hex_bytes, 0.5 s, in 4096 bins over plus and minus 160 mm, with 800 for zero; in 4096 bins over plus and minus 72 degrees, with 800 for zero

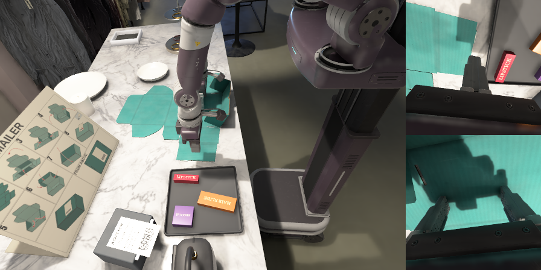R -58 648 812, -1 100 0, -9 0 -100, 92. L -72 588 499, 1 100 0, -11 0 -99, 0. Base. Camera 663, -6 73 69, 100 8 0

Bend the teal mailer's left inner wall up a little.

7FA80280380080080006777487FA2A7FE7FA806FFF800800800
